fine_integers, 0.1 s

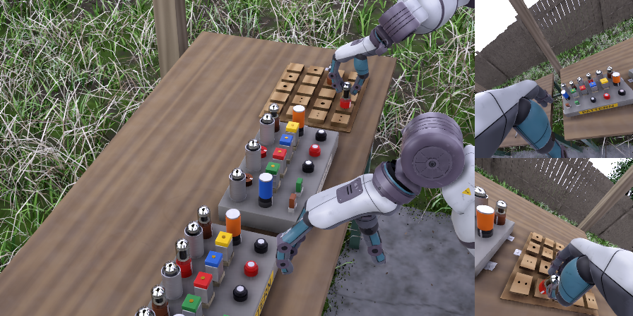R 636 -399 69, 1 0 -100, 83 -56 0, 19, tips 21 39 153, 33 78 154, 9 78 154. L 799 496 308, 0 0 -100, -100 0 0, 119, tips 22 14 152, 30 -130 154, 6 -130 154. Base. Camera 935 1224 1062, 1 -79 -61, -100 0 -2
63570,-39910,6936,27707,14790,110,1862,2148,3892,15251,3338,7825,15398,863,7763,15397,79937,49559,30798,22214,-22210,-11,11900,2151,1366,15190,2991,-12960,15360,582,-13011,15448,0,0,0

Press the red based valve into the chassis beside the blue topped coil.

64096,-39407,9813,27678,14855,105,371,2347,6194,14550,3199,6705,15106,846,6669,14993,79894,49580,30794,22220,-22209,-13,11900,2151,1366,15190,2991,-12960,15360,582,-13011,15448,0,-11,0
